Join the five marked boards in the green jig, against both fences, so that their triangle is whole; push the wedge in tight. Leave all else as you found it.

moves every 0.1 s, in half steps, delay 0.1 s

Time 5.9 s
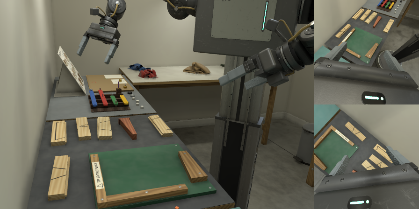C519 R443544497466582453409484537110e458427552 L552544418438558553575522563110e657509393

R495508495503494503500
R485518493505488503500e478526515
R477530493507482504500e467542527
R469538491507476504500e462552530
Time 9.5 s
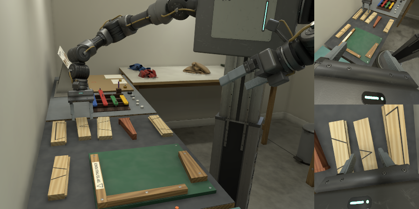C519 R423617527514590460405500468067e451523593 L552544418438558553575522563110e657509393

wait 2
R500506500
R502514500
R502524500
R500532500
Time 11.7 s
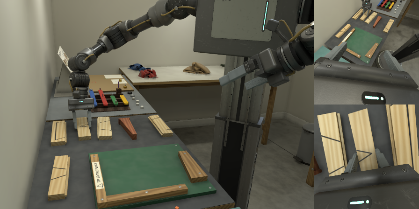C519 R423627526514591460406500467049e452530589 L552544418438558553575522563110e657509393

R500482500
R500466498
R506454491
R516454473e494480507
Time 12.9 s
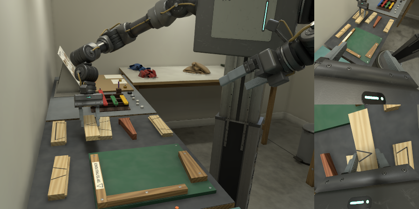C519 R440613497513590459405500468049e450535581 L552544417438558553575522563110e657509393

R556496400e509558416
R556498398500502498500e513558409
R556500398e509540408
R556502400e505526407
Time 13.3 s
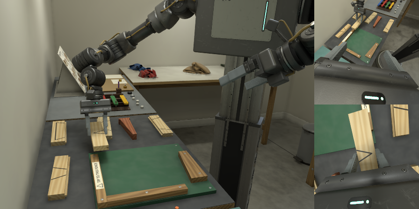C519 R451612476514590459405500469049e452547564 L552544418438558553575522563110e657509393

R556504400e511526406
R555508402
R555510402
R554510406500502502500
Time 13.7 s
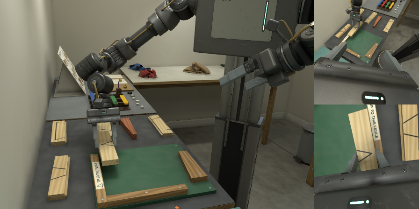C519 R463613455514590459405501469049e455553544 L552544417438558553575522563110e657509393

R549510413
R538508435
R523504460
R511500480
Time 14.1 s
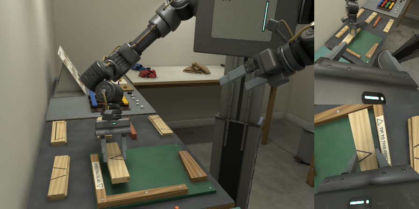C519 R473616438513591460405500470049e461556527 L553544417438558553575522563110e657509393

R503500495
R500500500
hold
hold
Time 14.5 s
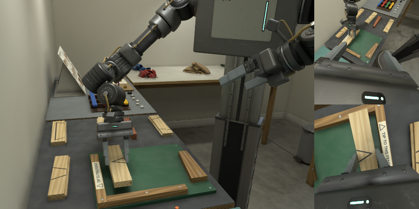C519 R474616435513590459405500470049e462557524 L552544418438558553575522563110e657509393

R500506500
R500514498
R500524498
R500530498
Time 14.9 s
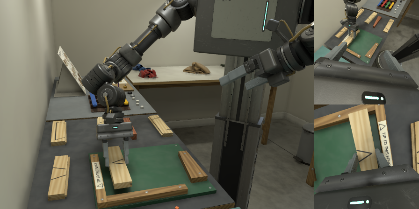C519 R474617435513590459405500470049e462557524 L553544417438558553575522563110e657509393

R500530498
R501524494
R502514490
R505506489
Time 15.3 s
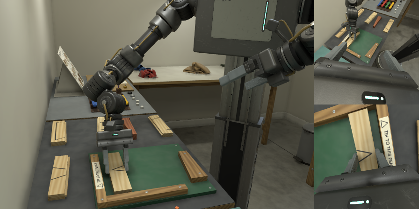C519 R474623434513590459405500470049e464559524 L552544417438558553575522563110e657509393

R505500489
R504500491
hold
hold
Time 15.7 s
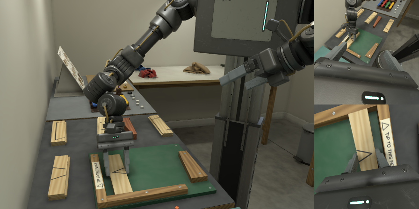C519 R475624432513591459405500470049e465559522 L552544418438558553575522563110e657509393

hold
R501500494500500500517
R501498494
hold
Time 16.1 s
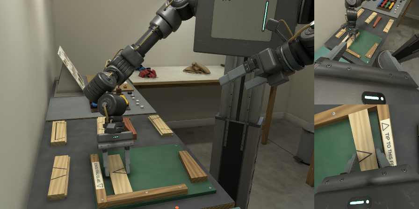C519 R475624432513590459405500470060e465559522 L552544418438558553575522563110e657509393

hold
R500492502
R500482502
R498466500500502500500e496496499
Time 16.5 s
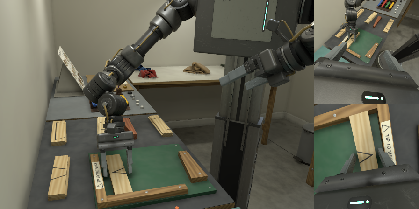C519 R475623432513591459405500470066e465559521 L553544417438558553575522563110e657509393

R496458499500506500500
R492462500502518498500
R484470500506534499500
R475482500508550500500
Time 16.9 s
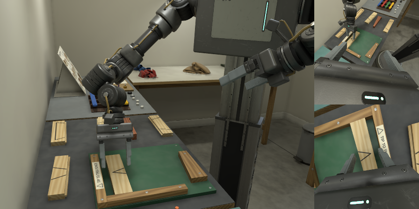C519 R474615432509591459402500478066e463557521 L553544417438558553575522563110e657509393

R469490501508562500500
R467496503510568500500e503492476
R467498503511570498500e495480466
R467498501509570498500e487466458
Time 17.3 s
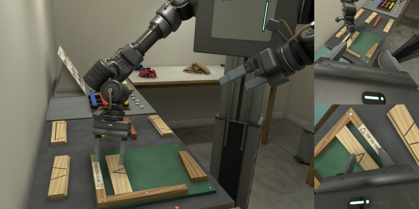C519 R467613432493593465402501522066e464557518 L552544418438558553575522563110e657509393

R467498501509570496500e484458453
R467498503509570496500e485452449
R467498503508570494500e489452448
R467500503508570494500e494452447
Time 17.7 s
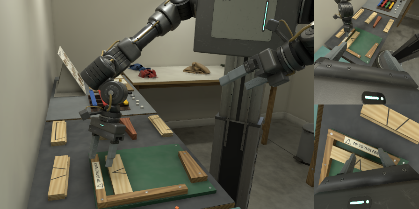C519 R460613432481595478425500566066e461549509 L552544417438558553575522563110e657509393

R465500502506570491500e503464449
R467502503506568491500e512476456
R467502503504570491500e514480458
R467502501502570492500
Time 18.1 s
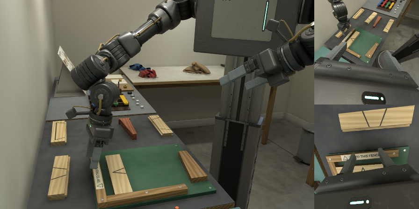C519 R453613433479597492465500594066e462541499 L552544417438558553575522563110e657509393

R467504503502568492500
R467504503500568490500
R467504501498568489500
R465506502498570491500
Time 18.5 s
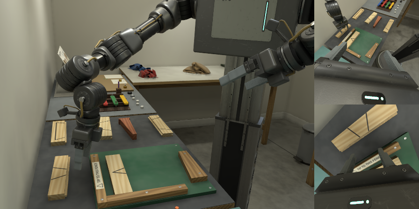C519 R446614433485599502514500599066e464537491 L553544417438558553575522563110e657509393

R467508503498568491500
R467508503495568493500
R467508501495568493500
R465508500493570494500e504476482
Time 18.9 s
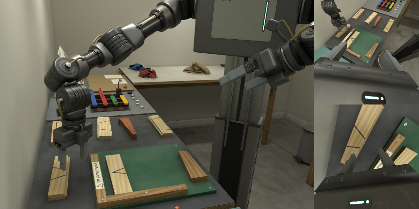C519 R439616433493600505560500580066e466531485 L552544417438558553575522563110e657509393

R467510503493568494500e496490499
R466512505493564496500e488510518
R469510503493560496500e486520525
R475506502494548499500e490524524
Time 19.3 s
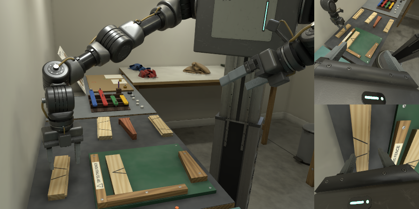C519 R433618433499600503590500544066e466528484 L553544417438558553575522563110e657509393

R485504501496530499500e496522519
R492502498498514500500e499518514
hold
hold
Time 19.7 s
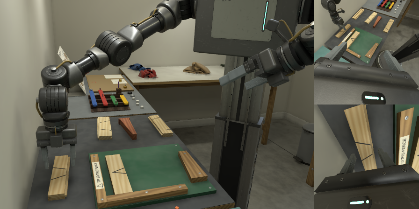C519 R430619434501600500597499525066e464532488 L552544417438558553575522563110e657509393

hold
hold
R498506500
R498512500
R498524498500502500500e510514500
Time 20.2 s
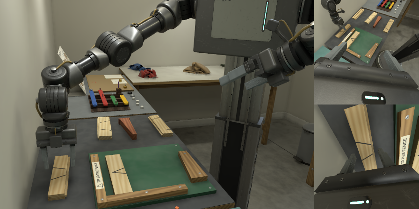C519 R430619433500600500597500526066e465533488 L552544418438558553575522563110e657509393

R497532497
R498536500
R498530500
R500522500500500502500e512518503
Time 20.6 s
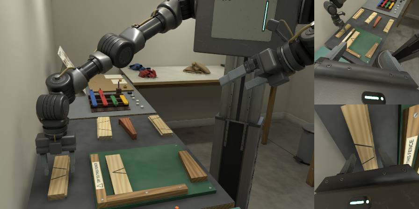C519 R429625433501600500597499525066e467534487 L552544417438558553575522563110e657509393

R500512500e508520508
Re505516507
R500502502
hold
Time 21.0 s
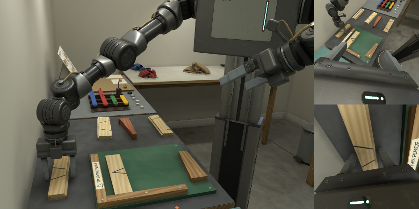C519 R429628433500600500597500525066e469537487 L553544417438558553575522563110e657509393

hold
hold
hold
R500500500e496480489
Re496468481
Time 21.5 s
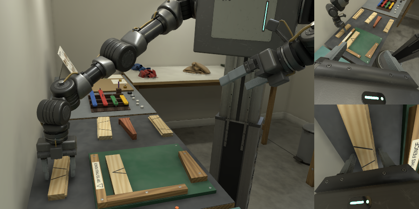C519 R429628433500600500597500525066e469538487 L553544417438558553575522563110e657509393

Re497460477
R500498500500500500460
R500498500500500500460
R500500502500500500460
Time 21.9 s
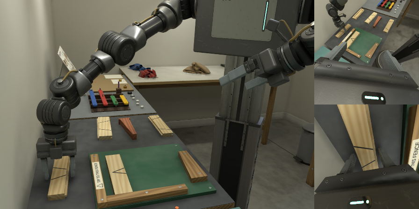C519 R429628433500600500597500525064e468532484 L553544417438558553575522563110e657509393

R500500502500500500460
R500500502500500500490
R500500500500500500490
R502500500500500500490
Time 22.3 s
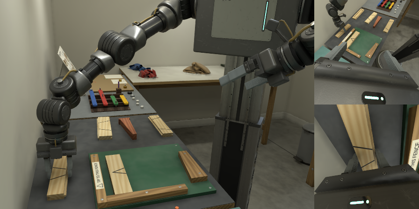C519 R429628433500600500597500525049e468531484 L552544417438558553575522563110e657509393

R500494500e498500502
R500486500e493494503
R500470500500498500500e489488504
R500456498500496500500e484486507
